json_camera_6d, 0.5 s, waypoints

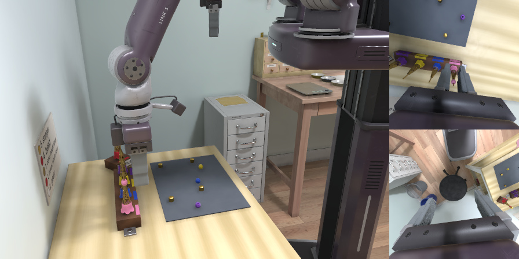R 65 -325 1072, 2 93 37, -9 38 -92, 94. L -110 94 654, 2 93 38, 25 36 -90, 21. Base. Camera 431, -2 -93 -37
{"right": {"position": [0.065, -0.325, 1.072], "rotation": [0.996, 0.014, -0.091, -0.090, 0.375, -0.923], "gripper": 0.094}, "left": {"position": [-0.110, 0.094, 0.654], "rotation": [0.968, -0.115, 0.223, 0.249, 0.359, -0.899], "gripper": 0.021}, "base": [0.000, 0.000, 0.000]}

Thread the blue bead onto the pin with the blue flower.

{"right": {"position": [0.065, -0.326, 1.073], "rotation": [0.996, 0.014, -0.091, -0.090, 0.374, -0.923], "gripper": 0.094}, "left": {"position": [0.009, 0.098, 0.798], "rotation": [0.968, -0.114, 0.224, 0.250, 0.358, -0.899], "gripper": 0.021}, "base": [0.000, 0.000, 0.000]}
